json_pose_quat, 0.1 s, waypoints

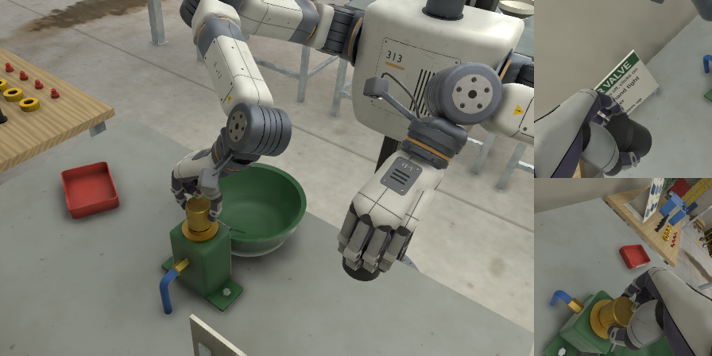R 595 -175 976, 1 0 -100, 15 -99 0, 25, tips 14 19 125, 15 74 125, 6 43 74, -10 40 66, -22 39 60. L 567 114 1072, 0 0 -100, -99 17 0, 47, tips 15 -14 124, 21 -76 126, 4 -77 126, -13 -69 122, -28 -70 110. Base. Camera 962 214 1508, -63 -42 -65, -59 81 5
{"right": {"position": [0.595, -0.175, 0.976], "rotation": [0.000, 0.997, 0.075, 0.003], "gripper": 0.025, "thumb": [0.014, 0.019, 0.125], "index": [0.015, 0.074, 0.125], "middle": [0.006, 0.043, 0.074], "ring": [-0.010, 0.040, 0.066], "little": [-0.022, 0.039, 0.060]}, "left": {"position": [0.567, 0.114, 1.072], "rotation": [0.000, -0.645, 0.764, 0.001], "gripper": 0.047, "thumb": [0.015, -0.014, 0.124], "index": [0.021, -0.076, 0.126], "middle": [0.004, -0.077, 0.126], "ring": [-0.013, -0.069, 0.122], "little": [-0.028, -0.070, 0.110]}, "base": [0.000, 0.000, 0.000]}

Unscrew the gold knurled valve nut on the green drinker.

{"right": {"position": [0.595, -0.174, 0.978], "rotation": [0.001, 1.000, -0.021, 0.000], "gripper": 0.007, "thumb": [0.018, 0.053, 0.113], "index": [0.020, 0.040, 0.113], "middle": [0.006, 0.043, 0.071], "ring": [-0.010, 0.040, 0.063], "little": [-0.021, 0.039, 0.058]}, "left": {"position": [0.567, 0.114, 1.073], "rotation": [0.000, -0.639, 0.769, 0.000], "gripper": 0.031, "thumb": [0.016, -0.040, 0.119], "index": [0.020, -0.062, 0.123], "middle": [0.004, -0.065, 0.123], "ring": [-0.012, -0.067, 0.121], "little": [-0.028, -0.071, 0.110]}}
